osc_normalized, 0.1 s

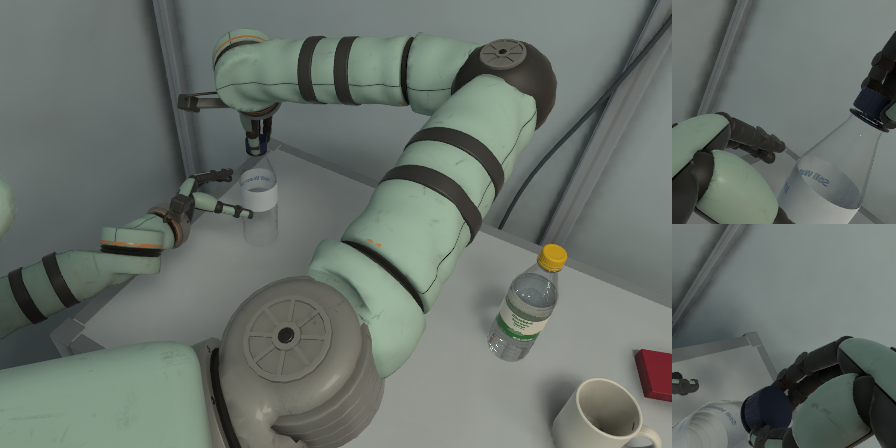R 547 -276 988, 0 0 -100, 94 -35 0, 23, tips 14 23 104, 20 60 105, 5 56 105. L 531 -234 908, 17 -94 -31, -98 -18 0, 81, tips 13 10 103, 18 -88 105, 3 -89 106. Camera -107 -184 1494, 66 -23 -72, -27 -96 5

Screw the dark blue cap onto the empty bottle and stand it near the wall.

[0.060, -0.051, 0.029, 0.001, 0.001, -0.018, 0.82, 0.000, 0.000, 0.000, 0.000, 0.000, 0.000, -0.004, -0.009, -0.003, -0.043, 0.087, 0.068, 0.000, 0.000, 0.000, -1.00, 0.000, 0.000, 0.000, 0.000, 0.000, 0.000, 0.000, 0.000, 0.000]
